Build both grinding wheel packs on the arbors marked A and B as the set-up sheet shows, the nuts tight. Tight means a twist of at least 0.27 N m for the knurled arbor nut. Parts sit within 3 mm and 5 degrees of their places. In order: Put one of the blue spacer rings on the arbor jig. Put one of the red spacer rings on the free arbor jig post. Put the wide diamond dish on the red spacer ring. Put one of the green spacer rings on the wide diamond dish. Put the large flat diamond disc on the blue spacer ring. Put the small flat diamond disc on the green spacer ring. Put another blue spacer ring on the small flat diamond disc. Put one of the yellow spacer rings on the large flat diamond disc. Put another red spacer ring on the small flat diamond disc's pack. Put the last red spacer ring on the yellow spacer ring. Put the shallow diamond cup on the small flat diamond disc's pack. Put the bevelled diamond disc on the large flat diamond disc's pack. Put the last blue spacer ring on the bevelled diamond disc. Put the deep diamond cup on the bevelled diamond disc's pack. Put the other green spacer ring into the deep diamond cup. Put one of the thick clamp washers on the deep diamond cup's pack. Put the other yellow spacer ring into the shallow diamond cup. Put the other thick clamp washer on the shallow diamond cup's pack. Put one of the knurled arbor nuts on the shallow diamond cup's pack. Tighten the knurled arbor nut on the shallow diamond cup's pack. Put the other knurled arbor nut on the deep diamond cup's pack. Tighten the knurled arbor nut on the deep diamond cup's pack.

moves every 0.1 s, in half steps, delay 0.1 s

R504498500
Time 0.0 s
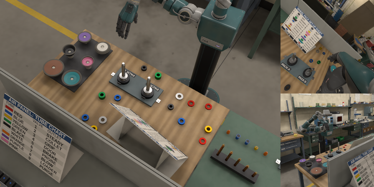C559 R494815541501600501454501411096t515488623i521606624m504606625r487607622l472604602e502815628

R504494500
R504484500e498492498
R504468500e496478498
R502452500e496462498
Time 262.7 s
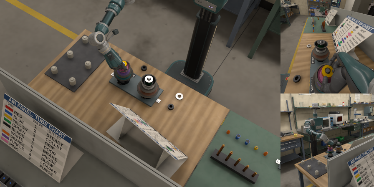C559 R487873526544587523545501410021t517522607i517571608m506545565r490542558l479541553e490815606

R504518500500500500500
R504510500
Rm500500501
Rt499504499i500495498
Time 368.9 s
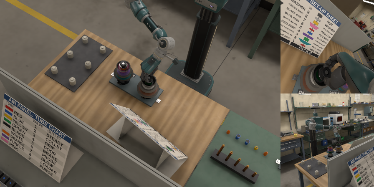C559 R522867502500600500419500441023t506527623i524564625m505566625r490543556l478542551e498804589

R500498506502522500500
R500498506502518500500t520537484i496482493
R502498502500496500500
Rt521537484m500479490
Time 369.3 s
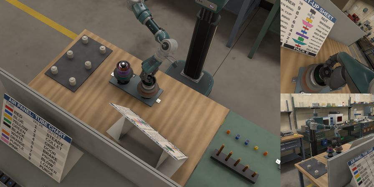C559 R522867502500600500412500452023t506527623i524564625m505567625r490543556l478542551e500804585

hold
Rt521537483
hold
R504498500500500500500
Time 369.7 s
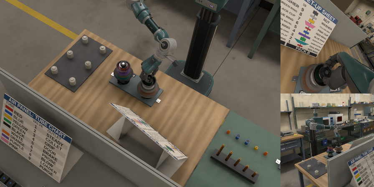C559 R522867502500600500415500447024t510526624i524564625m504567625r490543556l478542551e500805586

hold
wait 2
Rt514529490i497485495m501484494
Rt506510498i499495499m501494498
Rt500499500i500501500m500501500
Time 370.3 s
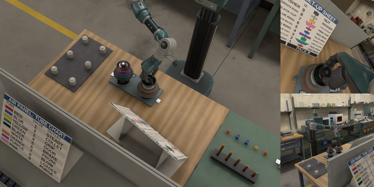C559 R522867502501600500416500446024t510526624i524564625m504567625r490543556l478542551e500805587

Ri500501500
R502500502t501499500i500502500m499501500
Rt501498500i500502500m499502500
Rt502495500i499506500m500505500r500499501l500499501
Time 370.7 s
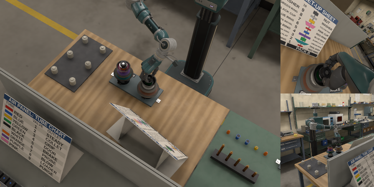C559 R522867502501600500415500447029t509524624i524566625m504569626r490543556l478542551e500805586

Rt504493500i499509500m501507500r500499502
Rt504496501i499507500m502504500r500498506l500499504
Ri500503500r500499504l500499504
Rt502501500r500499506l501499506
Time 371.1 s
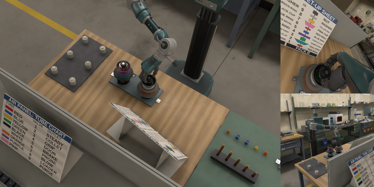C559 R522867502501600500415500447042t513518624i523575625m505575626r490542558l478541552e500805586

R502498504500502502500m501499500r500499505
R500498508502498502500l501499504
R500498508502478502500l500500502
R500498504500454500500r500500501l500500501
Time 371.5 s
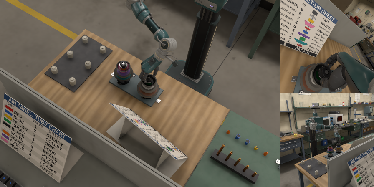C559 R522867503500600500415500447041t515519624i524575625m506574626r490540565l479539558e500805586

R502498502500440500500
R502498500500442500500e475494539
R504498500500462502500
R504498500498484500500
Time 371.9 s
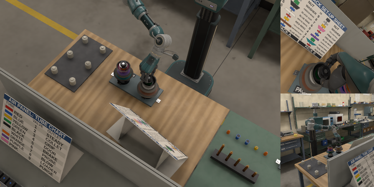C559 R521867504500600501439500421041t515519624i524575625m506574626r490540566l479539559e495804594

hold
R502500500500500500500
hold
hold
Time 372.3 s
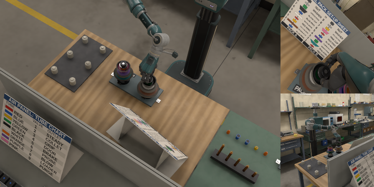C559 R521867503500600500444500417041t515519624i524575625m506574626r490540566l479539559e494803595

R504500500t500504500i500495500m500494500
R504500498
Rt500504500i500495500m500494499
Rt500504500i500495500m500494499
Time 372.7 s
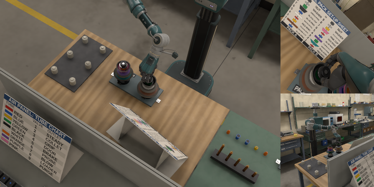C559 R521867503499600500444500417033t515522624i524570625m506569626r490540566l479539559e494804595

Rt500504500i500495500m500494500
R502498502500502500500t500499500i500495500m501500500
R502498502500516500500t500501500i500499500m500499500
R504500502500530500500t501516497i499493498m500492497r500500499l500500499
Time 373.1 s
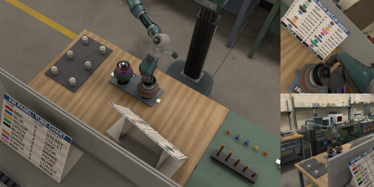C559 R521867503500600500443500418030t515522624i524567626m507567626r490540566l479539559e494804595

R504500502500538500500t503529491i498486495m499485494r500500497l501500497
R504500502500540500500e519498471
R502498502500540500500t505528490i497485495m499485493r500500497
R502498502500540500500t507531488i497484494m499483492r500500497l500500498
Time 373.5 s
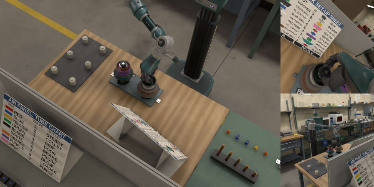C559 R522868503500600500424500435025t512526624i525565625m507567626r490540563l479539557e497804590

R502498504500540500500t509534486i497483494m499481491l500500498
R502498504500540500500t512535485i496482493m499480491r500500497l500501498
R500498504500532500500r500500497l501501498
R500498506500522500500t515535485m497478490l500501498
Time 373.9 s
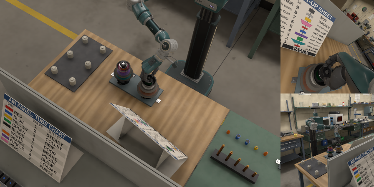C559 R522868502500600500410500456023t507527623i525564625m508568625r490540560l479540554e501805585

R502498506502516500500t517535485r500501498l500501498
R502498504502516500500
R504498500500514500500t516535485i497480493m500483493r499501498l500501498
R504498500500514500500
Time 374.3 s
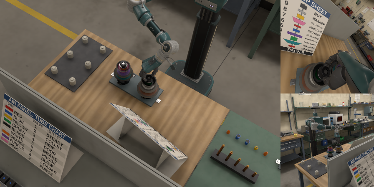C559 R521868503500600500406500466022t509527623i524566625m504563624r490541558l479541552e502806583

R504498500500514500500
R504498500500516500500t516535484i496479492m501485493r500502499
R504498500500516500500
R504498500500516500500
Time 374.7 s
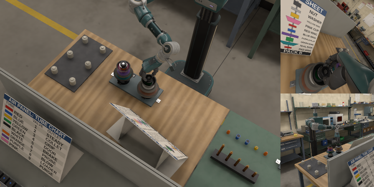C559 R521868503500600500403500474021t509528623i526566625m505563625r490542556l478542551e504807581

R504498498500516500500t518535485i494479492
R504498498500516500500
R504498498500516500500t519535484i495478492
R504500500500516500500e510498488
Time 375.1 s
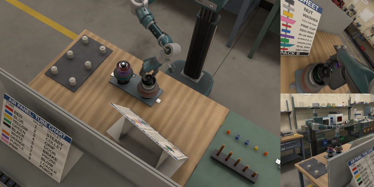C559 R521868503500600500401500483022t509528623i524566625m505564625r490543556l478542551e506807579

R504500500500516500500
R504500498500516500500t520536484
R504500498500514500500
R504500498500514500500
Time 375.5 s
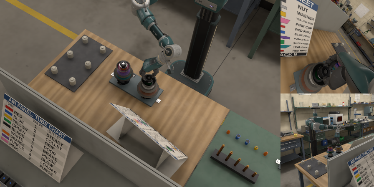C559 R521868504499600500400500492022t509528623i525566625m505563625r490543556l478542551e507807578

hold
R504500498500506500500
Rt520536483i495477491
hold
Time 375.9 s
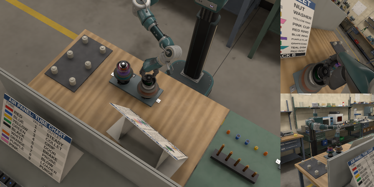C559 R521868504499600501400499497022t510528623i525566625m505563625r490543556l478542551e508808577

hold
hold
R502500500500500500500
hold
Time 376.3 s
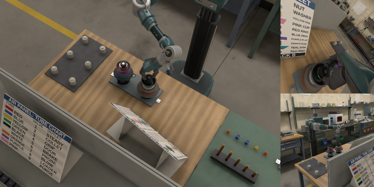C559 R521868504499600501400499497022t511527623i524567625m505563624r490543556l478542551e508808577

hold
hold
Rt512523492i498485495m500492496
Rt502504499i500497499m500499499
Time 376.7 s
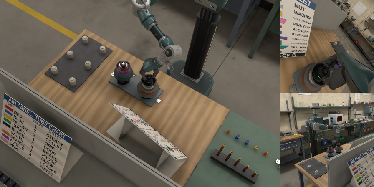C559 R521868504499600501400499496023t512527624i524567625m505563624r490543556l478542551e508808577

Rt500499500i500501500m500501500
Rt500499500i499502500m500502500
Rt501499500i499502500m500502500
Rt501498500i500503500m500502500
Rt503493500i500507500m500508500r500498502l500499502
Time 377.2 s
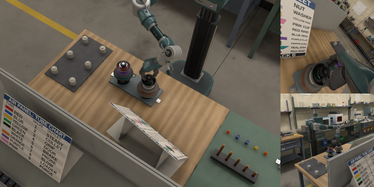C559 R521868503499600501400499496028t510524624i524569625m505565624r490543556l478542551e508808577

R504498502t504489500i500510500m501512500r500499504l500499503
Rt503493501i500506500m501510501r500497505l501497504
Rr500499506l501499505
Rt501501500
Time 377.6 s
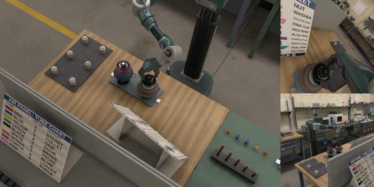C559 R521868504499600501400499497047t514515624i524578625m506576625r490541559l478540554e508808577

Rr500500504l500500503
R502492500t501501500
R502472498500502500500r500500502l500500502
R504454498
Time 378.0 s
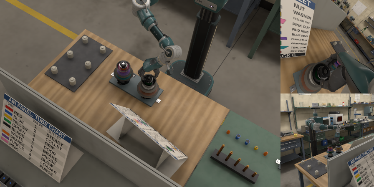C559 R521867504499600501400499497046t515516624i524578625m506577625r490540565l479539558e508808577

R504448500r500500501
R504460502500500500500
R502478502
hold
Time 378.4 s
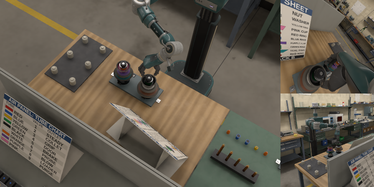C559 R521859503500600501400500498046t515516624i524578625m506577625r490540566l478539559e508804577

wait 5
R504500500
hold
hold
hold
R508486510500496500500t500496500i500504500m500505500
